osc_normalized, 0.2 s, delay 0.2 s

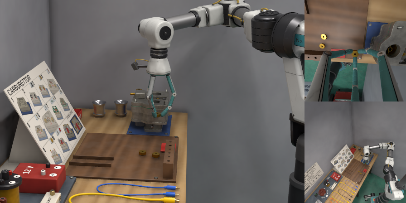R 240 -512 99, 0 0 -100, -87 -50 0, 19, tips 0 -15 199, 13 8 199, -15 8 199. Base. Camera 1109 966 644, -48 -83 -28, -87 49 2

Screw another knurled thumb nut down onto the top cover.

[-0.055, -0.056, 0.064, -0.006, -0.001, 0.473, 0.95, 0.000, 0.000, 0.000, 0.000, 0.000, 0.000, 0.000, 0.000, 0.000, 0.000, 0.000, 0.000]
